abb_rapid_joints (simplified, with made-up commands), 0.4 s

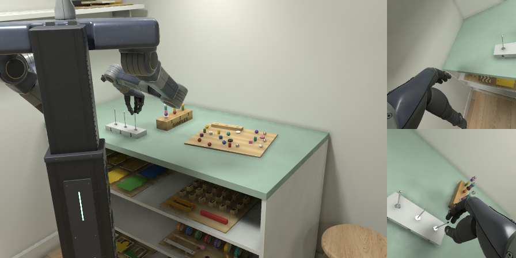R joints 29 53 -76 88 14 -102 89, 543 -177 125, 0 0 -100, 70 -72 0, 12, tips 15 34 124, 24 61 126, 6 61 126, -10 42 59, -22 41 53. L joints -44 41 52 112 -24 -98 -24, 495 182 218, 0 0 -100, -100 0 0, 96, tips 15 12 123, 21 -106 124, 4 -106 125, -13 -107 122, -28 -104 102. Torso joints 633. Base. Camera -1185 -183 683, 92 -15 -36, -17 -99 -2
T_ROB_R: MoveAbsJ [29.1,52.9,-75.8,88.2,13.9,-102.1,89.1], v10, fine, tool0;
T_ROB_R: g_MoveTo 12.0;
T_ROB_R: Set_thumb [14.8,34.1,123.8];
T_ROB_R: Set_index [24.1,61.2,125.6];
T_ROB_R: Set_middle [5.9,61.1,125.5];
T_ROB_R: Set_ring [-10.1,42.0,58.6];
T_ROB_R: Set_little [-21.9,40.6,53.1];
T_ROB_L: MoveAbsJ [-43.6,40.8,52.2,112.4,-24.3,-98.3,-24.2], v10, fine, tool0;
T_ROB_L: g_MoveTo 96.0;
T_ROB_L: Set_thumb [15.0,12.0,123.1];
T_ROB_L: Set_index [21.1,-105.7,124.2];
T_ROB_L: Set_middle [4.0,-106.2,125.3];
T_ROB_L: Set_ring [-12.5,-106.9,121.5];
T_ROB_L: Set_little [-28.1,-104.4,102.2];
Set_torso [632.5];
Set_base [0.0,0.0,0.0];

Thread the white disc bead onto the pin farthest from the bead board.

T_ROB_R: MoveAbsJ [28.6,54.2,-74.6,88.9,15.0,-103.8,88.6], v40, fine, tool0;
T_ROB_R: g_MoveTo 15.5;
T_ROB_R: Set_thumb [14.8,32.0,124.1];
T_ROB_R: Set_index [24.1,61.7,125.7];
T_ROB_R: Set_middle [5.9,61.5,125.7];
T_ROB_R: Set_ring [-10.1,41.0,63.3];
T_ROB_R: Set_little [-21.5,39.6,57.8];
T_ROB_L: MoveAbsJ [-43.7,40.7,52.2,112.4,-24.2,-98.2,-24.1], v10, fine, tool0;
Set_base [-0.2,0.1,0.0];
